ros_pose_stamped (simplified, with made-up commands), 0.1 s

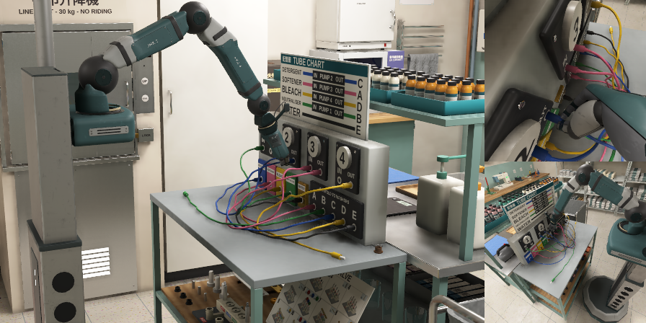R 695 49 181, 50 58 -65, -2 -74 -67, 0, tips 13 41 123, 16 58 126, 7 45 63. Camera -390 -2022 707, 40 89 -22, 91 -41 0
pose: {position: {x: 0.6952, y: 0.0489, z: 0.1809}, orientation: {x: -0.901, y: 0.102, z: -0.239, w: 0.347}}
gripper: {position: 0.0000}
thumb: {thumb_x: 0.0126, thumb_y: 0.0407, thumb_z: 0.1232}
index: {index_x: 0.0157, index_y: 0.0580, index_z: 0.1260}
middle: {middle_x: 0.0066, middle_y: 0.0448, middle_z: 0.0633}

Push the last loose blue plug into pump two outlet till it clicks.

pose: {position: {x: 0.7063, y: 0.0524, z: 0.1835}, orientation: {x: -0.898, y: 0.095, z: -0.250, w: 0.349}}
thumb: {thumb_x: 0.0191, thumb_y: 0.0727, thumb_z: 0.1062}
index: {index_x: 0.0230, index_y: 0.0214, index_z: 0.1054}
middle: {middle_x: 0.0066, middle_y: 0.0447, middle_z: 0.0631}
